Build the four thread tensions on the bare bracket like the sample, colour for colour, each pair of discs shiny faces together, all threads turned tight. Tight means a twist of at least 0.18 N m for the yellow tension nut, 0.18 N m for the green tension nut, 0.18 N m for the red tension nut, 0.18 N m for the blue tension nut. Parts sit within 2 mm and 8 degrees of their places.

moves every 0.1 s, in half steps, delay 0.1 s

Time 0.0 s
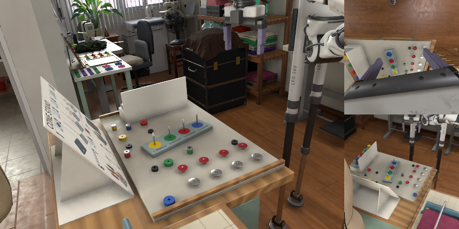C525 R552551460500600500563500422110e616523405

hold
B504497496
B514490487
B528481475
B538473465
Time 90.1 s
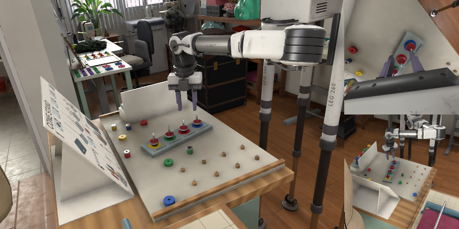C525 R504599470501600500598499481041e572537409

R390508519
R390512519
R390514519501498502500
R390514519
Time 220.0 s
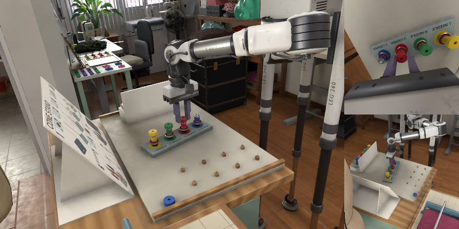C525 R502605459500600500409500458028e576531410

R502498499498624501500
R502498499498626501500e500536491
R502498499498626501500
R503498501500624500500
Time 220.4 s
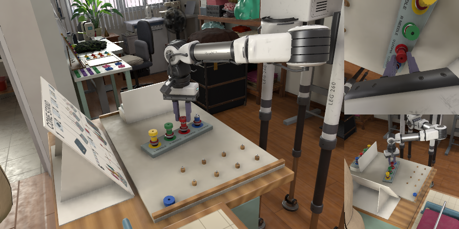C525 R502605459500600500410500545028e575538408

R501498502500624500500
R501498502500624500500
R500498500500624500500
R502498499500624500500
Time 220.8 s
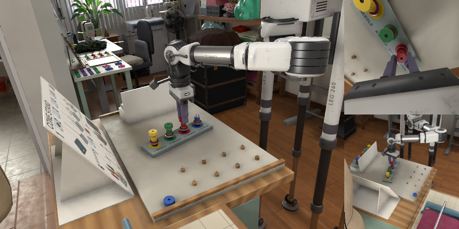C525 R502605459500600500479500598028e575543407

R501498502500624500500
R501498502500624500500e496526497
R501496502500624500500
R501496502501624502500
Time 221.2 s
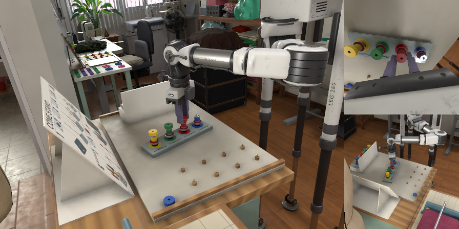C525 R502605459501600500563499577028e574548407

R503496501501624502500
R503496501498624501500
R503496501498624501500
R503496501500624500500
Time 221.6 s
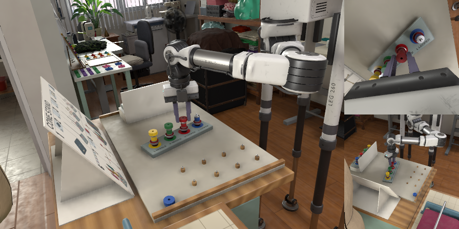C525 R502605459500600500600500499028e574552406

R503496501500624500500
R503496501500624500500
R503496501500624500500
R503496501500624500500
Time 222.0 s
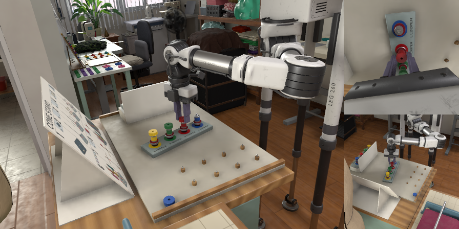C525 R501605459500600500561500421028e573555406

R503496501500624500500
R503496501500624500500
R503496501498616501510
R503496501498574501509
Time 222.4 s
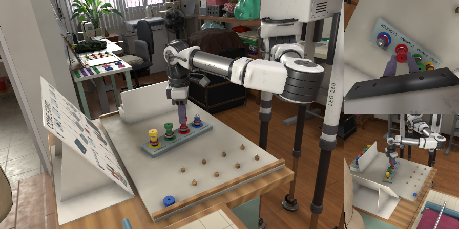C525 R501605459500600500477500403028e573558406

R503496501500530500500
hold
R502498499
hold
